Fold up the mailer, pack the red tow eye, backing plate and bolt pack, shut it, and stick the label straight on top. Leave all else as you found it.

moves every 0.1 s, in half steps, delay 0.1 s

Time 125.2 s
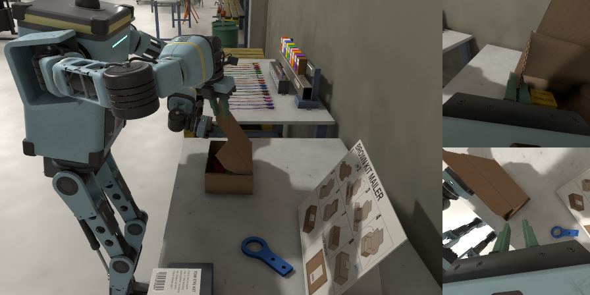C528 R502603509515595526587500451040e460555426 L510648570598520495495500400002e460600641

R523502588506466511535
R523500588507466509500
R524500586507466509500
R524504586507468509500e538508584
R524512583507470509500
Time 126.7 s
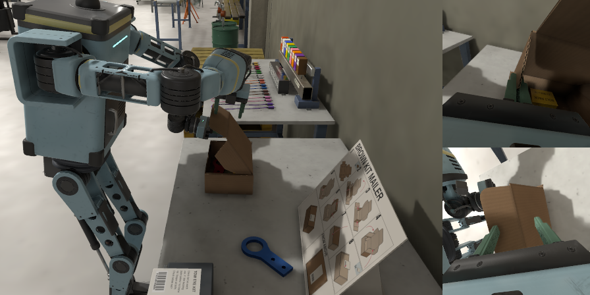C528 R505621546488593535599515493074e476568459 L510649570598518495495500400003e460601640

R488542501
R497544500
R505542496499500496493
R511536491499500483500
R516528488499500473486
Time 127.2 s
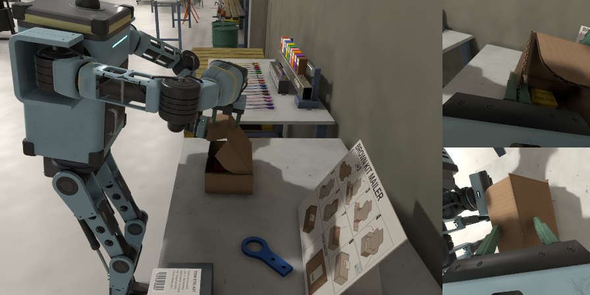C528 R503631547489593535599514494068e476574458 L510649570598520495495500400002e460600641

R519524488497500470500e498490484
R520520490496502472490
R521516491496502475489
R518514494495502481490
R515512493497500487500
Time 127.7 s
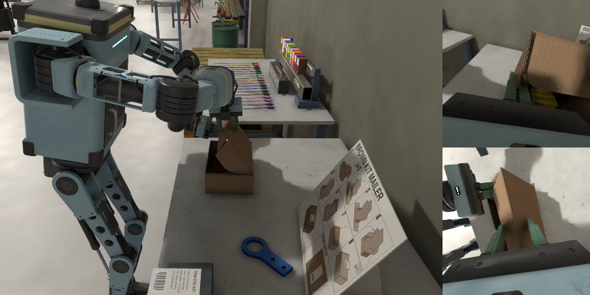C528 R507635546513593535599489494041e475573455 L510649570598520495495500400003e460600641

R512510493498500491500
hold
hold
L501500502498500501517
hold
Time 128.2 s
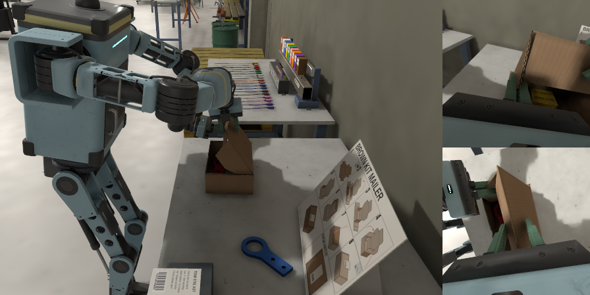C528 R508636545517592534598484494039e475573454 L510649570598520495495500400003e460600641

hold
hold
L496500498
L474498500
L448494505503502500500e490504510
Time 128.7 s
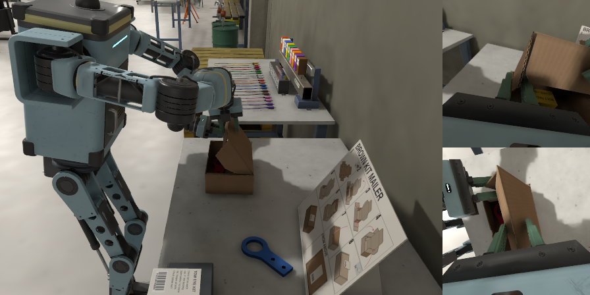C528 R508636545517592534599484494039e475573454 L509648571598520495495499400020e460600641

L435492508503504500500e490504513
L437490507502504499500e481514518
R502508496498500494500 L447492504e471524518
R496512495497500487500 L462492504e475520514
R490518497497502480500 L466494512e474516518
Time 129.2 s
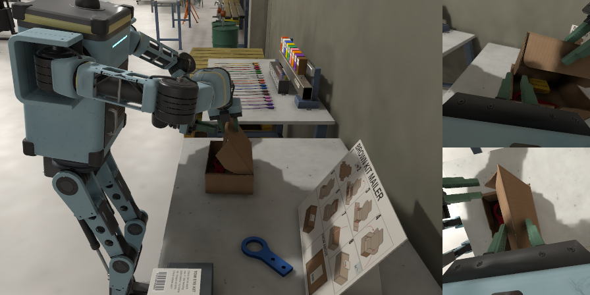C528 R508636545520592534598481494039e474573454 L493646572598520493492501400020e455603645

R486524498496502475500 L460494521e465518530
R486524498496500472500 L473492537e465500543
R485528497497500474500 L492498552e471480548
R488528497497500474500 L503500559e474468551
R488530497497500474500 L504502560e473468549
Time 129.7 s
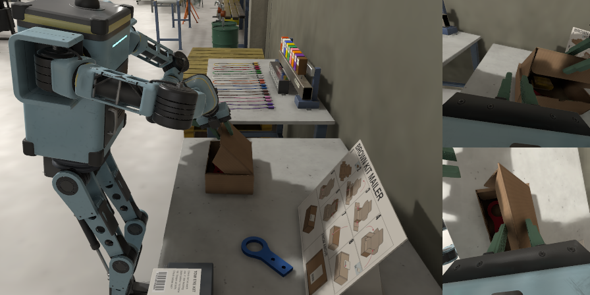C528 R503641545541586532591459494039e474576453 L487645582598520493492501400020e447604654

R489530499499500473500 L506500559e471468548
R492530499499502473500 L506500559e469466545
R489534499497502477500 L506500559e468464543
R487538500499500486500 L503500556
R487534500499500506500 L501502537
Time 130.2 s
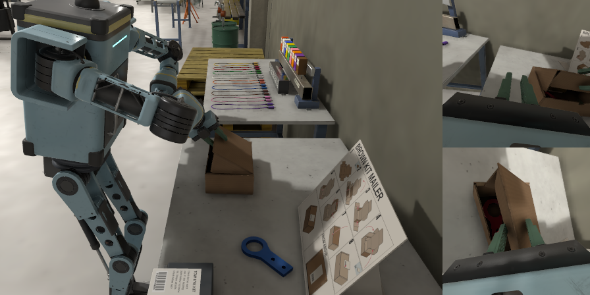C528 R498650546560574531579438495040e471587455 L488645600598520492492501400020e437593670

R490520500500500526510
R489512499501500537500
R484508500502500542524
R483506501502500542500
R483504501502500539521e506476501
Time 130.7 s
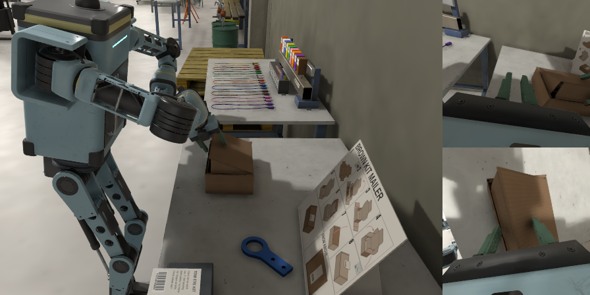C528 R495652546538587532592462494065e472585454 L488645602598520492492501400020e436592671

R481510502501500530500
R487516503500500520500
R486528501501500512500
R486534501501500507500
R488532501499500506500
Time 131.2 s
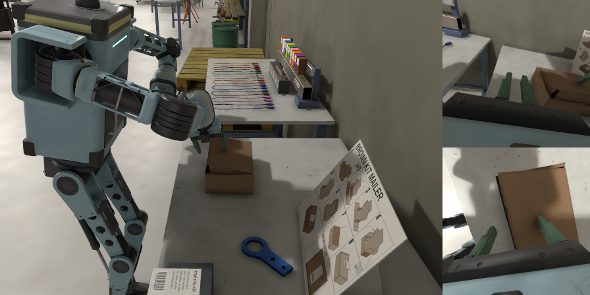C528 R491657546520592533598481493086e472583454 L488645601598520493492501400020e436592671

R491526502
R494522502
R496516501
hold
hold
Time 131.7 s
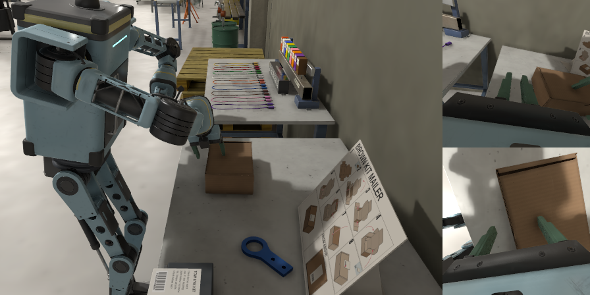C528 R490662546519592533598482493086e471587455 L488645601598520493492501400020e436592671

R498508501
R498510501
hold
R497510500
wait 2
R496484501501498504460
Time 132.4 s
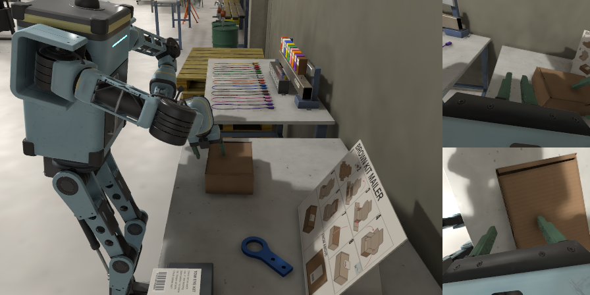C528 R490662546520592533598481493086e471587455 L488645601598520493492501400020e436592671

R496454498500498503460
R500418487500500500462
R497402470500500497500e502438460
R491426433500500490500e486446430
R488462400498500484500e462468403
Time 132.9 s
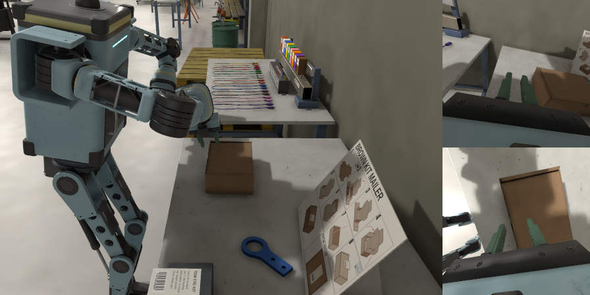C528 R490646543520592533598481494042e472578449 L488645602598520493492501400020e436592671

R489486382498498481500e442484390
R489496379498498478500e428490389
R485502380500500480500e415494391
R486500381498500481500
R487498380498500481500
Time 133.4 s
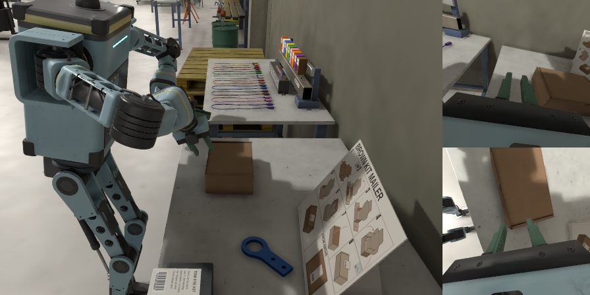C528 R486641512536587533593464494042e455573421 L488645601598520492492501400020e436592671

R486498379498500481500
R486500379497500480500
R485500380498498478500
R480498381500498480500
R476498382498500481500
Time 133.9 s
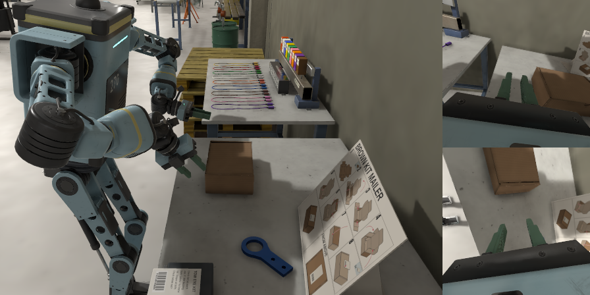C528 R482640479552579532584446496042e419569398 L488645601598520492492501400020e436592671

R467498383498500481500
R458498385498500481500
R455498388498500481500e375466512
R455498391498500481500
R456496389500500480500
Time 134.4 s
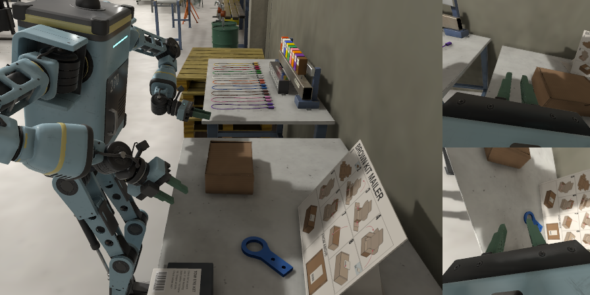C528 R471640448565569531573432498042e380561396 L488645602598520493492501400020e436592671

R455498388499500483500
R456494389498500481500
R455494391500500480500
R453496392501498482500
R456500392501498482500
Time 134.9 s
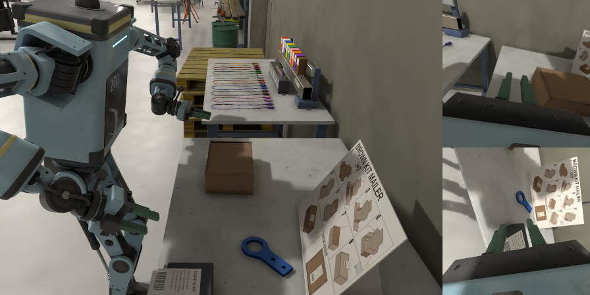C528 R459638417577557530560420499042e365550402 L488645602598520492492501400020e436592671

R465514397498500481500
R478530413499500483500
R497542451500500490500
R516544488
R517528505
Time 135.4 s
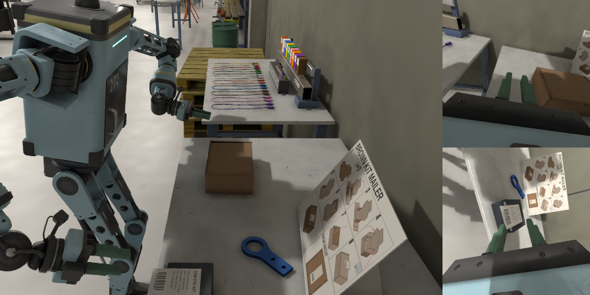C528 R450644393584545531547412500042e367556400 L488645601598520492492501400020e436592671

hold
hold
hold
hold
hold
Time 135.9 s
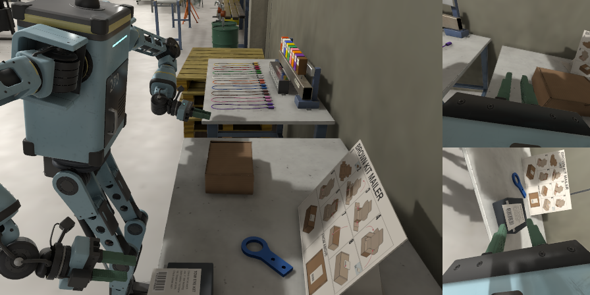C528 R452647394584545530547412500042e369559399 L488645602598520493492501400020e436592671

R505520493500498500500
R511540489500496500500e550522486
R522544493500496500500e566522484
R530538502500498500500e564516488
R536530510e561518490
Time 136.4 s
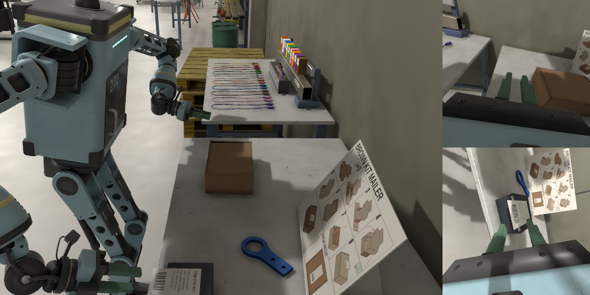C528 R456655392583545532547412501042e378562397 L488645601598520493492501400020e436592671

R537526514e552512495
R534518514500500500500
R524512511500500500460
R514494505500500500460
R504480502500500500460
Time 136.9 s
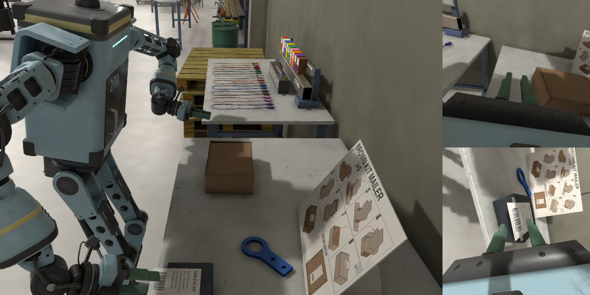C528 R464660395583545533547412501034e391566395 L488645601598520493492501400020e436592671

R499484498500500500473e491488502
R500494500
hold
hold
hold
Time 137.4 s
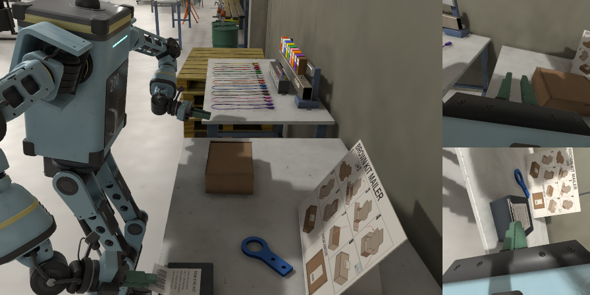C528 R464658395583545533547412501000e389564395 L488645601598520493492501400020e436592671

R503474500 L506500495501500507510
R506444501e460468504 L514498489501500514500
R502412506499500498500e443448509 L521496481502500519500
R501396517500500497500e435438515 L524498476501498524500
R512414551500500497500e444456516 L525496473501498530500
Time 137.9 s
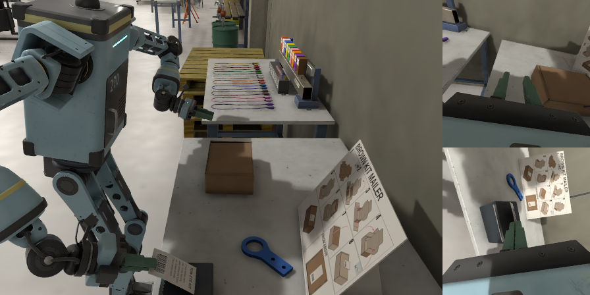C528 R465640397584544532546411501000e377554397 L492644598594534494493501400030e440589669

R528446587e459486512 L525496473501500530500
R538472607e474516505 L526496472502500529500
R538488610499502498500e481536502 L525496473501500527500
R529496589e487542500 L518496478500500523500
R519500564e488542501 L512498486501500517500
